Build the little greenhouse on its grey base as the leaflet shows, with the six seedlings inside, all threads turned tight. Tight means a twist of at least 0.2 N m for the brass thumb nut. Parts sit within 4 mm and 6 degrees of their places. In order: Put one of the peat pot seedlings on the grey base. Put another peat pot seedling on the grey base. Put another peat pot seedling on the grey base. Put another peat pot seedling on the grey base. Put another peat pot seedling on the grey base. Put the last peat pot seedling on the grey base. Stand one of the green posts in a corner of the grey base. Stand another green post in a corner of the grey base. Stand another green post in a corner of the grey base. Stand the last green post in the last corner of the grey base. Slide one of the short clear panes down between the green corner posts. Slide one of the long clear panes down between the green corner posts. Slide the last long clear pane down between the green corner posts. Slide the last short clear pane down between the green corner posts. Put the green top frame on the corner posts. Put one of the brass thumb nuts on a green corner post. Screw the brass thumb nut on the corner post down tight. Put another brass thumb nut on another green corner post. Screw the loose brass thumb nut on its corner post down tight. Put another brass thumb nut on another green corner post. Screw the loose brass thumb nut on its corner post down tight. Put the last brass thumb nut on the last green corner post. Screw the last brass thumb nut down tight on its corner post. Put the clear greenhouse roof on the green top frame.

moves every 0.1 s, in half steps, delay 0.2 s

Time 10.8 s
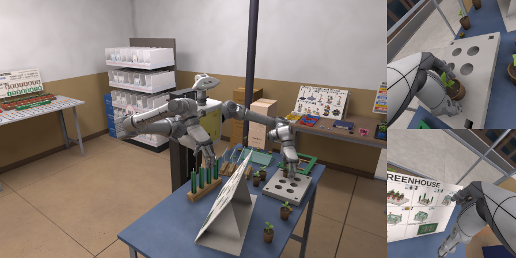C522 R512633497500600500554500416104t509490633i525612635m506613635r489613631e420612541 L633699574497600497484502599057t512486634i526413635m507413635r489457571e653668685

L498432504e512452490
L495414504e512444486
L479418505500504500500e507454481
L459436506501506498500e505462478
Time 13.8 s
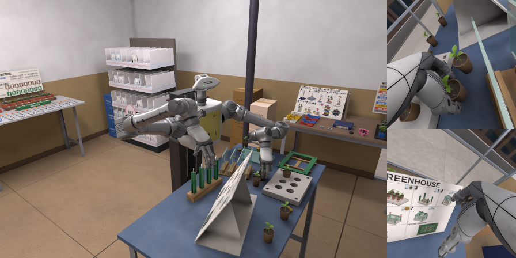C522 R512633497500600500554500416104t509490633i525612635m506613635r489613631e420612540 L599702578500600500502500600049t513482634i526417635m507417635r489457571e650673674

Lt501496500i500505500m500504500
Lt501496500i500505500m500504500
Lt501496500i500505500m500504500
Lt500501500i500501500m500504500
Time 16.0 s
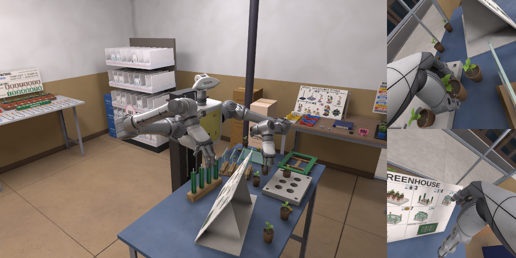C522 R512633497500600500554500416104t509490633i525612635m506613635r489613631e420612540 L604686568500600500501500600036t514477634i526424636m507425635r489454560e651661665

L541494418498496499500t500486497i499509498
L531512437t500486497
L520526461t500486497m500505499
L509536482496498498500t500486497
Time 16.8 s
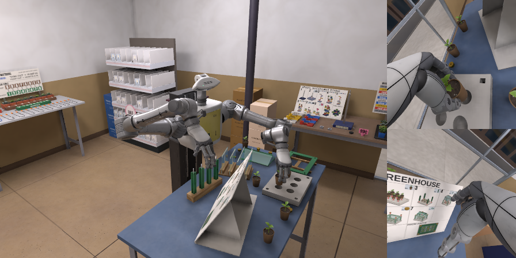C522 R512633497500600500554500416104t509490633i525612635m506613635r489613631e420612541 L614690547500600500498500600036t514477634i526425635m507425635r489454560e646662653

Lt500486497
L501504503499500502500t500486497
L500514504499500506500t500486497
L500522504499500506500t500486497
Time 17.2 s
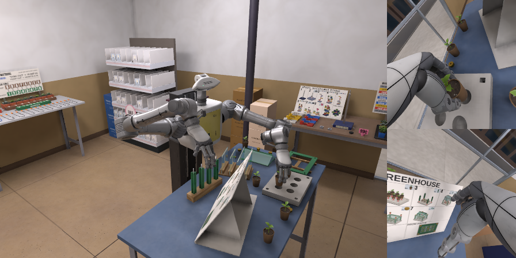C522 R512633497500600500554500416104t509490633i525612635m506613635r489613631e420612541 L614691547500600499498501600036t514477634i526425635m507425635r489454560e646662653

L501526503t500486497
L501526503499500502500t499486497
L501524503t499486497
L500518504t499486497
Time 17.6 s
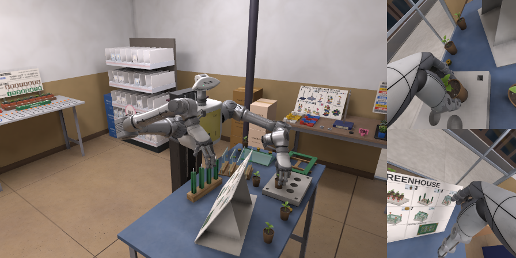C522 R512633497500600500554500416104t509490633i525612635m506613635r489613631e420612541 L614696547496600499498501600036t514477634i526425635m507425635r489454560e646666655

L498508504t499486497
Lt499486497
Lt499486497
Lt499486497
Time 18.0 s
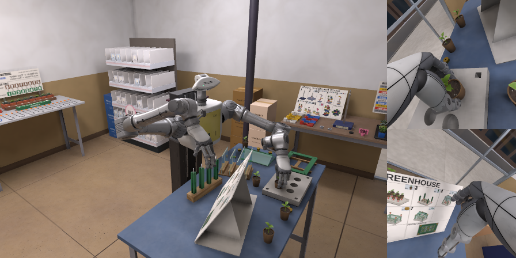C522 R512633497500600500554500416104t509490633i525612635m506613635r489613631e420612541 L614699547496600499498501600036t514477634i526425635m507425635r489454560e645668655

Lt500493499i500504499m500503499
Lt500499500i500501500m500501500
Lt500501500i500499500m500499500
hold
Lt500501500i500499500m500499500
Li500499500m500498500
Lt499505500i500494500m500494500
Lt499507500i500491500m500490500r500502505
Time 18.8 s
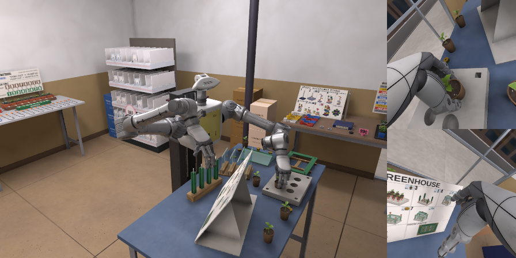C522 R512633497500600500554500416104t509490633i525612635m506613635r489613631e420612541 L613699547496600499498501600040t514479634i526423636m507423635r489454560e645668655

Lt499507500i500491500m500491500r500501506
Lt499504500m500494500r500501507
Lt500501500r500501506
Lr500501505
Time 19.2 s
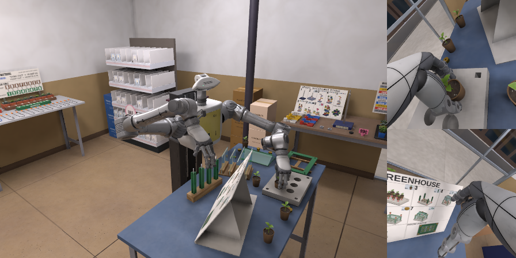C522 R512633497500600500554500416104t509490633i525612635m506613635r489613631e420612541 L613699547496600499498501600056t513486634i526414636m507414635r489455565e645668655

Lr500501503
hold
L501484503
L501460503e505472494
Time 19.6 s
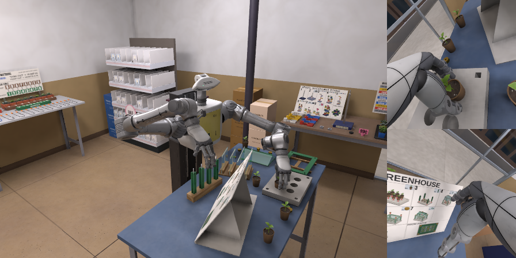C522 R512633497500600500554500416104t509490633i525612635m506613635r489613631e420612540 L613699547496600499498501600057t513486634i526413636m507412635r489456571e645668655

L498434504e508454489
L496414503500502500500
L485416510500506500500
L469434520501510498500
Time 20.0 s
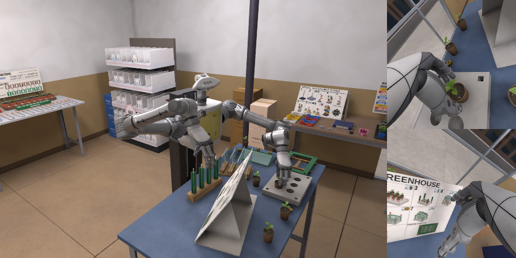C522 R512633497500600500554500416104t509490633i525612635m506613635r489613631e420612541 L613686548496600499498501600057t513486634i526413636m507412635r489456571e647659653

L446460535501516498500
L420484549501526498500
L410506555502530496500
L413524554502528496500
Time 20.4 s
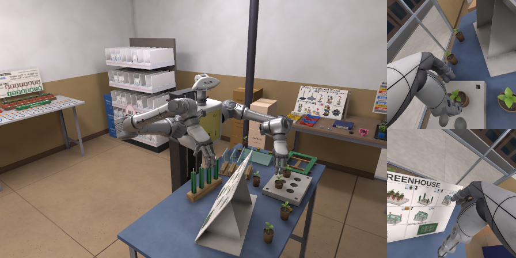C522 R512633497500600500554500416104t509490633i525612635m506613635r489613631e420612540 L604677553498600499508501600057t513486634i526413636m507412635r489456571e648655653

L432536544501522498500
L459542526500514500500
L480534512502508501500
L492516507
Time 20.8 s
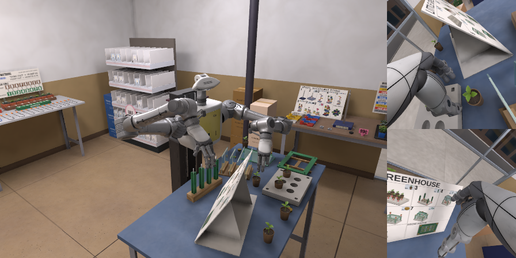C522 R512633497500600500554500416104t509490633i525612635m506613635r489613631e420612540 L588684563501600499527500596057t513486634i526413636m507412635r489456571e647660654

L498502504
hold
hold
L501516503
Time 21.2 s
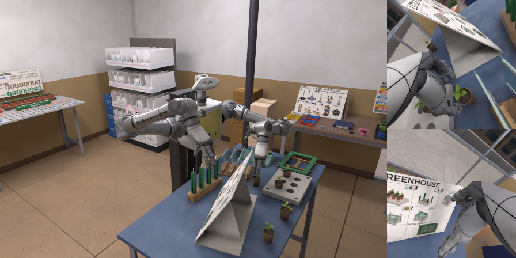C522 R512633497500600500554500416104t509490633i525612635m506613635r489613631e420612540 L587686563500600500528499596057t513486634i526413636m507412635r489456571e647661654

L501536503
L499552502
L499558502497500501500
L499550502
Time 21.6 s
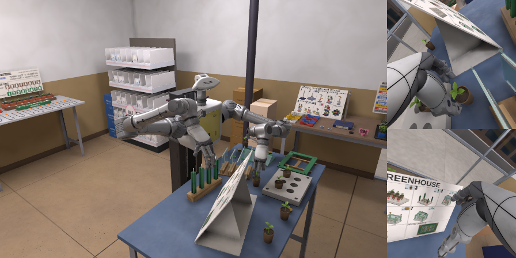C522 R512633497500600500554500416104t509490633i525612635m506613635r489613631e420612540 L587695563500600500528500596057t513486634i526413636m507412635r489456571e646666655

L501538503
L501520503
hold
hold
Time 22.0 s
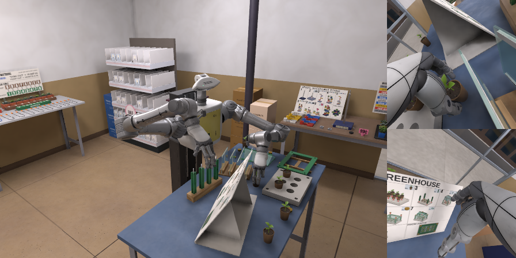C522 R512633497500600500554500416104t509490633i525612635m506613635r489613631e420612540 L587702563500600500528501596057t513486634i526413636m507412635r489456571e645672658

hold
Lt501496500i500504500m500503500
Lt501495500i500505500m500505500
L499498502i500505500
Lt501496500i500506500m500505500
Lt501496500i500506500m500505500
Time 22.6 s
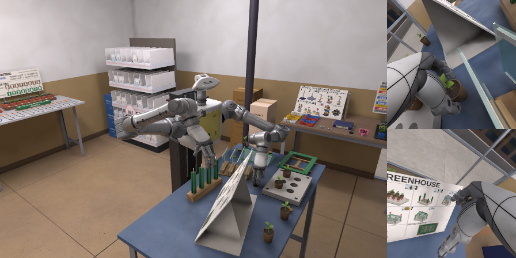C522 R512633497500600500554500416104t509490633i525612635m506613635r489613631e420612540 L587702563500600499528501596049t513482634i526417636m507417635r489456571e645672658

Li500506500m500505500
Lt501496500i500506500m500505500
Lt501496500i500506500m500505500
Lt500501500i499501499m500505500
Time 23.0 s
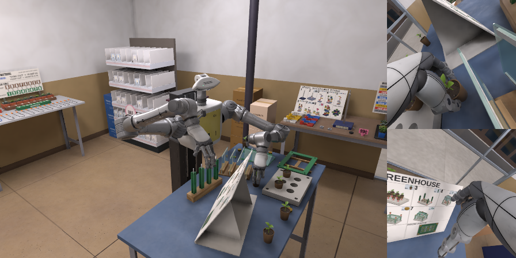C522 R512633497500600500554500416104t509490633i525612635m506613635r489613631e420612540 L587702563500600499528501596040t514479634i526423636m507422635r489456571e645672657

Lt500499500i499503499m500501500
Lt501492499i499505499m500501499
Lt501485498i499507499m500503499r500500497
Lt501483496i499508498m500505498
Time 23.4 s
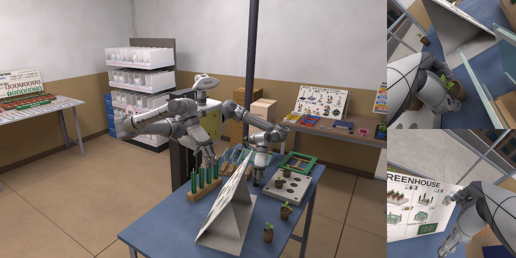C522 R512633497500600500554500416104t509490633i525612635m506613635r489613631e420612540 L587702563500600499528501596039t514480634i526425635m507425635r489456571e645672657

Lt501485497i499509498m500506498r500500497
Lt501485497i499510498m500507498r500500497
Lt501485497r500500497
Lt501485497r500500497
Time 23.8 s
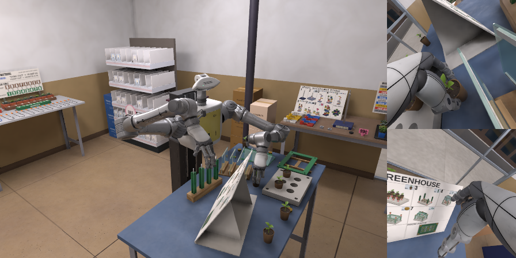C522 R512633497500600500554500416104t509490633i525612635m506613635r489613631e420612540 L587702563500600499528501596036t514477634i526425636m507425635r489456567e645672658

Lt501485497r500499497
Lt501485497r500499497
L501484503t501485497r500499497
L503460504t501485497
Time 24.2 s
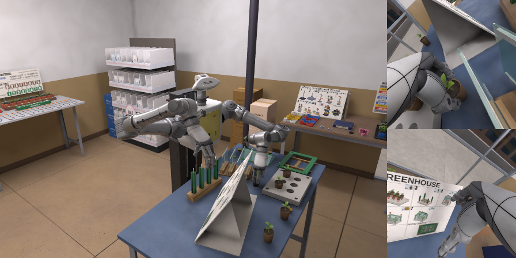C522 R512633497500600500554500416104t509490633i525612635m506613635r489613631e420612540 L587702563500600499528501596036t514477634i526425636m507425635r489456564e645672658

L514434503500496500500t501485497r500499498
L535414502500492500500t501485497
L561410505500488500500t501485497r500498499
L588418505500482500500t501485497
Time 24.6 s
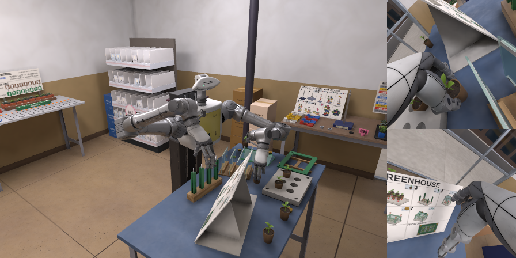C522 R512633497500600500554500416104t509490633i525612635m506613635r489613631e420612540 L591689563500600499525501597036t514477634i526425636m507425635r489455561e648664657

L607434506500476500500t501485497
L618446507500474500500t501485497
L622462508500472500500t501485497
L625476507501472498500t501485497
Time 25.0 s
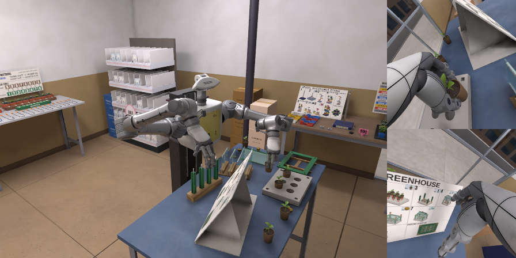C522 R512633497500600500554500416104t509490633i525612635m506613635r489613631e420612540 L609676564500600499511501599036t514477634i526425636m507425635r489453560e653653665

L618494507501474498500t501485497
L600516507501478498500t500485497e507498526
L576542506498484499500t500485497
L555566504498488499500t500485497
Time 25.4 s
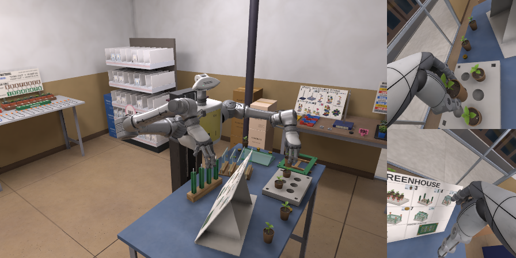C522 R512633497500600500554500416104t509490633i525612635m506613635r489613631e420612541 L635672565499600500492500600036t514477634i526425636m507425635r489453560e655650672

L531574505499492497500t500485497
L512566504t500485497
L501544503t500485497
L499518502t500485497
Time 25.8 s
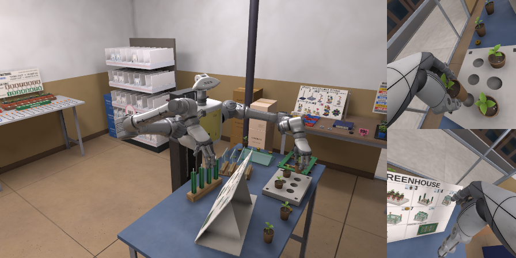C522 R512633497500600500554500416104t509490633i525612635m506613635r489613631e420612541 L646688565500600500484500599036t514477634i526425636m507425635r489453560e655658676

Lt500485497
Lt500485497
Lt500485497
L500504504499500502500t500485497
L500514504498500504500t500485497
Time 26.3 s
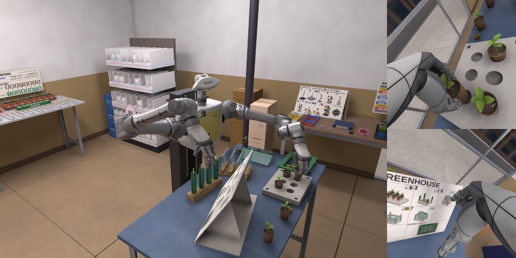C522 R512633497500600500554500416104t509490633i525612635m506613635r489613631e420612541 L646690565500600500484500599036t514477634i526425636m507425635r489453560e654660676

L500522504t500485497
L498526504t500485497
L499524502t500485497
L499522502t500485497
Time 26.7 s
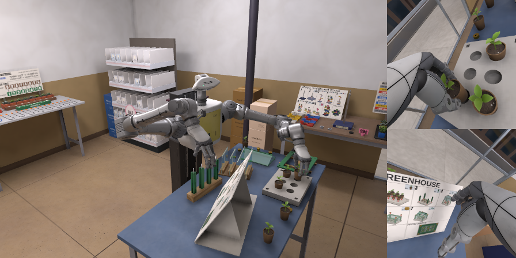C522 R512633497500600500554500416104t509490633i525612635m506613635r489613631e420612541 L646694565499600499484501599036t514477634i526425636m507425635r489453560e654663677

L498518504t500485497
Lt500485497
L501500503t500485497
Lt500485497
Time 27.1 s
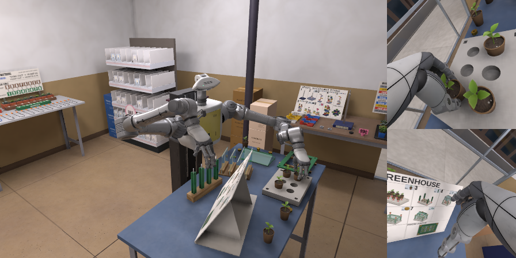C522 R512633497500600500554500416104t509490633i525612635m506613635r489613631e420612541 L645699565499600499484501599036t514477634i526425636m507425635r489453560e653665677

Lt500485497
Lt500492499i500505499m500503499
Lt500501500i500501500m500501500
Li500499500m500499500
hold
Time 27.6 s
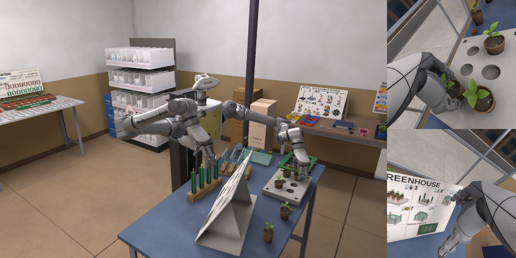C522 R512633497500600500554500416104t509490633i525612635m506613635r489613631e420612541 L645699565499600499484501599037t514478634i527425636m507425635r489453560e654665677

Lt500500499i500498500m500498500
Lt500501500
Lt499504500i500495500m500495500
Lt499507500i499490499m500491500r500502505
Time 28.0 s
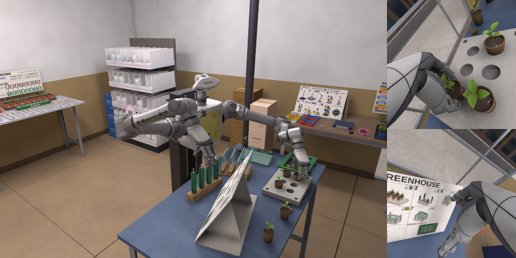C522 R512633497500600500554500416104t509490633i525612635m506613635r489613631e420612541 L645699565499600499484501599041t514480634i526423636m507423635r489453560e654665677

Lt499507500i499490499m500491500
Lt499504500r500501506
Lt500501500m500497500r500501506
Lr500501505
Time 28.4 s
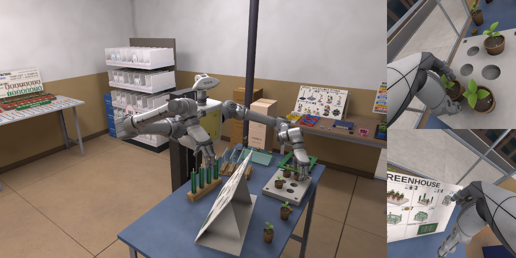C522 R512633497500600500554500416104t509490633i525612635m506613635r489613631e420612541 L645698565499600499484501599056t513486634i526413635m507414635r489455565e654665677

Lr500501504
Lr500501502
L499484502
L499460502
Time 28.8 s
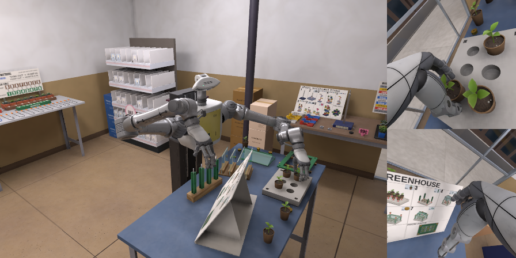C522 R512633497500600500554500416104t509490633i525612635m506613635r489613631e420612541 L645698565499600499484501599058t513486634i526412635m507412635r489456571e654665677

L500426504
L500396504
L501376503
L501370503e507422483
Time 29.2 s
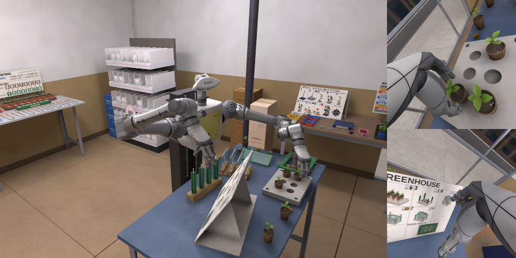C522 R512633497500600500554500416104t509490633i525612635m506613635r489613631e420612541 L645684565499600499484501599058t513486634i525412635m507412635r489457571e655657676

L501368503
L501366503
L500370504
L500374504
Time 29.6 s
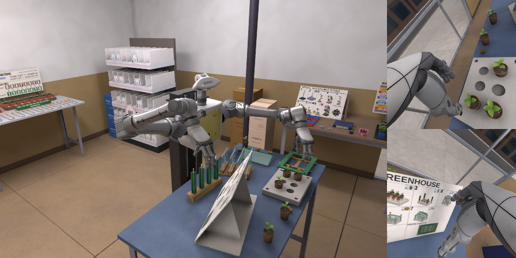C522 R512633497500600500554500416104t509490633i525612635m506613635r489613631e420612541 L646656565499600499484501599058t513486634i525412635m507412635r489457571e656640672

L500394504
L501420503
L501452503
L501478503
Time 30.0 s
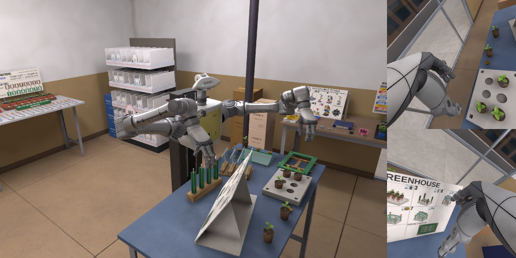C522 R512633497500600500554500416104t509490633i525612635m506613635r489613631e420612541 L645635565499600499484501599058t513486634i525412635m507412635r489457571e654627667

hold
hold
hold
L500480504
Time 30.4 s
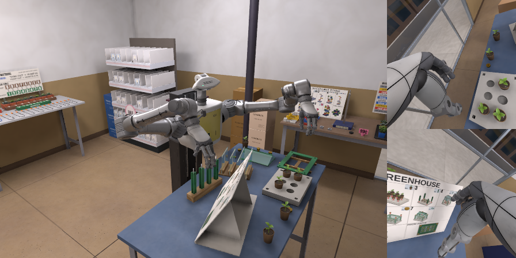C522 R512633497500600500554500416104t509490633i525612635m506613635r489613631e420612541 L646630565499600499484501599058t513486634i525412635m507412635r489457571e654625667

L500464504
L498472504
hold
hold
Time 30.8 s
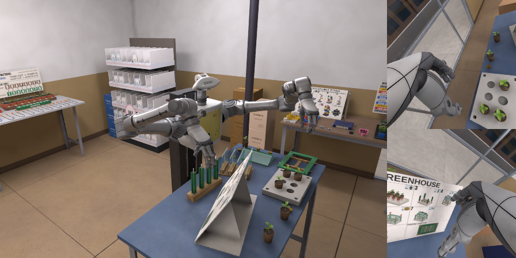C522 R512633497500600500554500416104t509490633i525612635m506613635r489613631e420612541 L645626565499600499484501599058t513486634i525412635m507412635r489457571e653622666

hold
hold
hold
B500498495
B500495485
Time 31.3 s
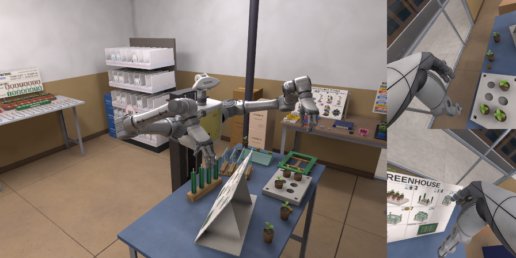C522 R512633497500600500554500416104t509490633i525612635m506613635r489613631e420612541 L646626565499600499484501599058t513486634i525412635m507412635r489457571e653622665

B501492474
L496496500500500500500 B501488464
B501485455
B501482446
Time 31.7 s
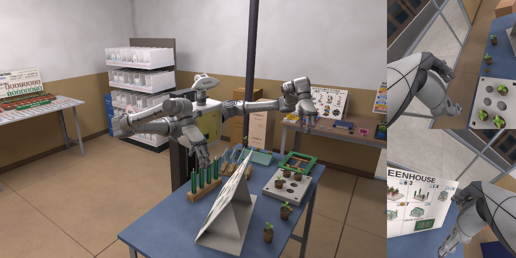C522 R498632494500600500547500412104t509490633i525612635m506613635r489613631e408612545 L636626553498600499491501600058t513486634i525412635m507412635r489457571e650622652

B502479439
B502477432
B501476427
B501475423
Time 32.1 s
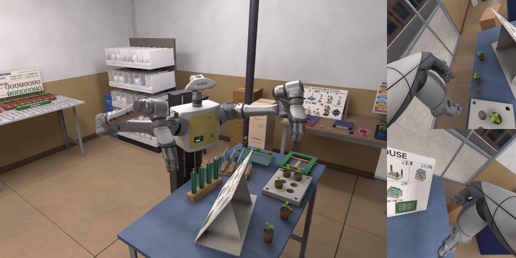C522 R460633492500600500531500405104t509490633i525612635m506613635r489613631e381612558 L606626525498600499509501600058t513486634i525412635m507412635r489457571e638622620

B501474421
B501473420
B501473421
B501475424
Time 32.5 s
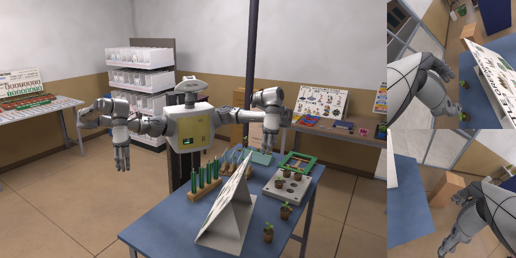C522 R411633500500600500507500400104t509490633i525612635m506613635r489613631e350612582 L561626497498600500533501595058t513486634i525412635m507412635r489457571e615622582

B501476428
B501478433
B501480439
B501482446
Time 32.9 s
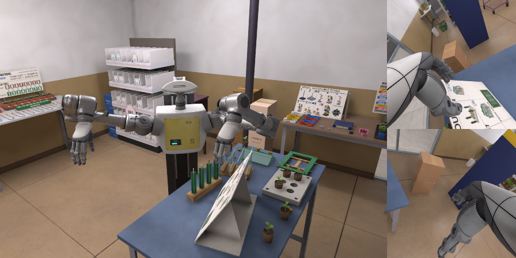C522 R368633517501600500485500401104t509490633i525612635m506613635r489613631e327612611 L514626482498600500552501585058t513486634i525412635m507412635r489457571e585622553

B501485456
B501489466
B501492476
B501496486
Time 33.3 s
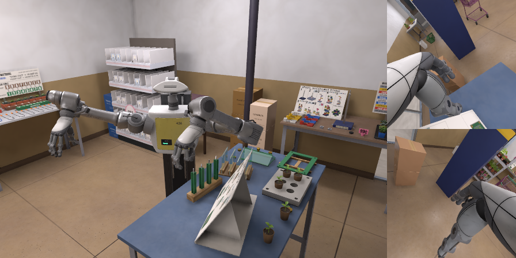C522 R345633531501600500473500404104t509490633i525612635m506613635r489613631e316612631 L486626478499600500563501578058t513486634i525412635m507412635r489457571e564622538

hold
hold
hold
hold
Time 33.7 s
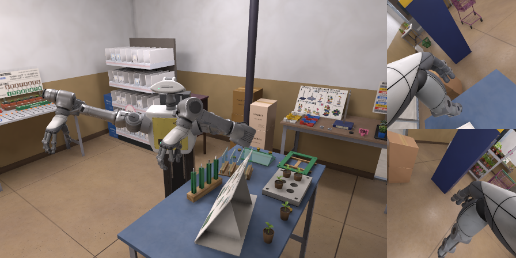C522 R340632535500600500469500405104t509490633i525612635m506613635r489613631e315612634 L478626477498600500566501576058t513486634i525412635m507412635r489457571e560622535

hold
L513478505
L533462506500502500500
L562462512500506500500
